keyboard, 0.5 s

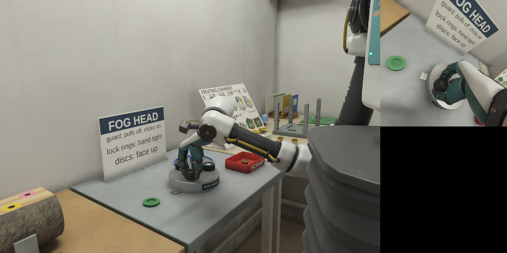R -7 318 805, -1 100 0, -62 0 78, 35, tips 16 21 124, 24 71 125, 6 71 125, -9 41 57, -21 41 53. Camera 1234, -1 21 98, 100 3 0

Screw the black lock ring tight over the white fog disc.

> e9 x15 thumb 0 1 0 ring -1 1 0 little 0 1 -2
